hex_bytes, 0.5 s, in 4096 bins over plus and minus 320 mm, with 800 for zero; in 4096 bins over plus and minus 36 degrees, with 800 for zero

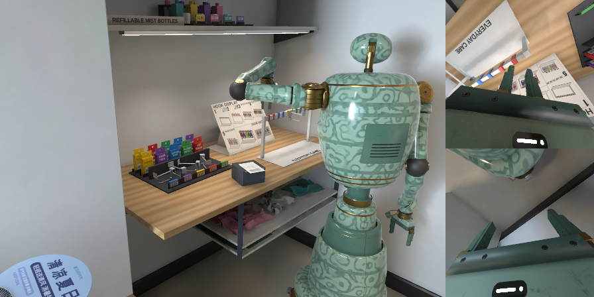R 932 1032 1576, 0 100 0, -27 0 96, 110. L 229 397 1805, 1 100 4, -100 1 4, 24. Base. Camera 1500, 0 33 94, 100 -1 0

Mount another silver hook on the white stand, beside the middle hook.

800800800800800800000A04AD88B585E7DEDDFC80800800800
